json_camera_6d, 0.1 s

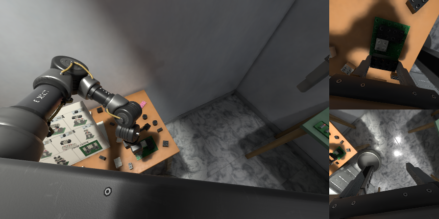R 381 -58 298, 0 55 84, 100 -6 4, 110. L -144 200 682, 0 55 83, 48 73 -48, 62. Camera 738, 0 -55 -83
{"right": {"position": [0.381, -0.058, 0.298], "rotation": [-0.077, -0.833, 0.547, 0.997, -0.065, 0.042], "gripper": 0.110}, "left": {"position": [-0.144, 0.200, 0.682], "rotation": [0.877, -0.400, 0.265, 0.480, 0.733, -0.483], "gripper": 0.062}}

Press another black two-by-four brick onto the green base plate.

{"right": {"position": [0.380, -0.058, 0.298], "rotation": [-0.076, -0.833, 0.548, 0.997, -0.063, 0.041], "gripper": 0.110}, "left": {"position": [-0.143, 0.203, 0.686], "rotation": [0.877, -0.402, 0.264, 0.481, 0.732, -0.482], "gripper": 0.053}}
